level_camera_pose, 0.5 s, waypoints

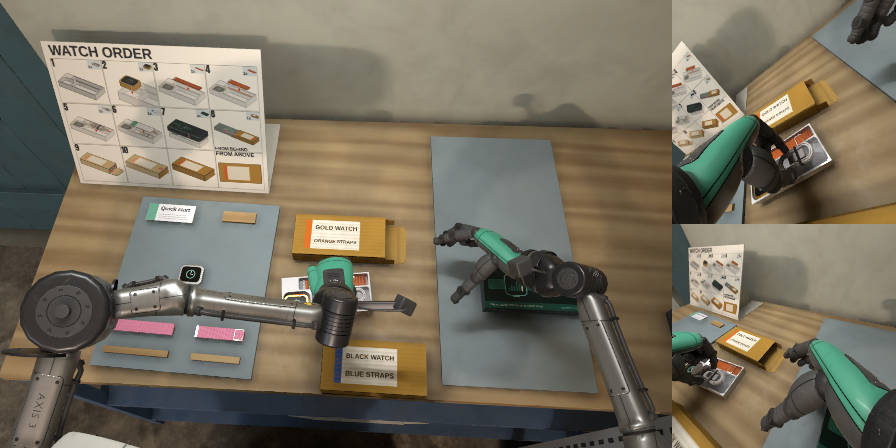R 184 799 336, -63 77 -10, -15 1 99, 95, tips 15 -8 124, 21 101 125, 4 102 125, -12 102 122, -28 99 105. L -6 851 309, 0 100 1, 8 1 -100, 15, tips 15 -24 125, 15 -63 126, 6 -45 62, -10 -43 56, -22 -41 51. Base. Camera 907, -2 88 47, 100 2 0
R546700334437577490485501599095t500500500i500500500m500500500r500500500l500500500 L498713327500600501508501400015t500500500i500500500m500500500r500500500l500500500 B500500500

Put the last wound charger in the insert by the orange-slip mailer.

R546700334437577490485501599094m500501500r500501500l499502499 L499713327500600501507501400000t501483496i502516495
